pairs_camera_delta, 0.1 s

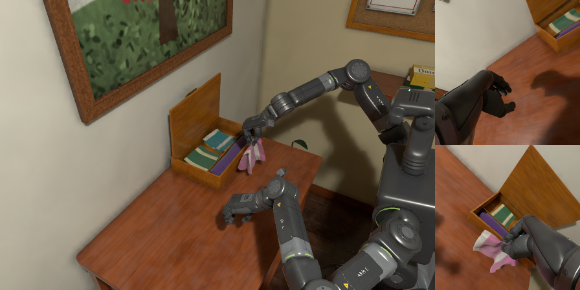R 135 -11 1298, 0 78 62, -92 -24 30, 0, tips 14 35 125, 19 49 125, 4 50 125, -13 48 122, -27 49 110. L 69 236 1040, -10 76 65, 93 30 -20, 23, tips 15 -28 125, 21 -66 125, 4 -66 125, -12 -66 121, -28 -68 109. Camera 982, 0 -78 -62

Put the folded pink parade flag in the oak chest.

R: thumb thumb_x=+4 thumb_y=+25 thumb_z=-10 index index_x=+0 index_y=-13 index_z=-5 middle middle_x=+0 middle_y=-5 middle_z=-2 ring ring_x=+0 ring_y=-1 ring_z=-1 little little_x=+0 little_y=+0 little_z=+0 | L: position x=+0 y=+0 z=+0 grip=-1 thumb thumb_x=+0 thumb_y=+0 thumb_z=+0 index index_x=+0 index_y=+0 index_z=+0 middle middle_x=+0 middle_y=+0 middle_z=+0 ring ring_x=+0 ring_y=+0 ring_z=+1 little little_x=+0 little_y=+0 little_z=+1
